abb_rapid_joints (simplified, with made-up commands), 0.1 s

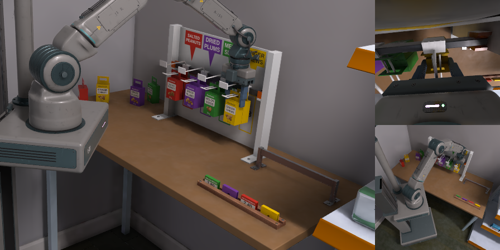R joints -38 45 -13 80 11 56 -23, 585 301 191, 0 0 -100, 72 -69 0, 53. Torso joints 565. Base. Camera 458 -1290 707, -2 93 -36, 100 5 8
MoveAbsJ [-37.9,45.1,-12.9,79.6,10.8,56.3,-23.4], v10, fine, tool0;
g_MoveTo 52.9;
Set_torso [564.7];
Set_base [0.0,0.0,0.0];

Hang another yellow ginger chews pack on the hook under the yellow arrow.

MoveAbsJ [-37.9,45.4,-12.9,79.2,10.8,56.4,-23.4], v30, fine, tool0;
g_MoveTo 51.9;
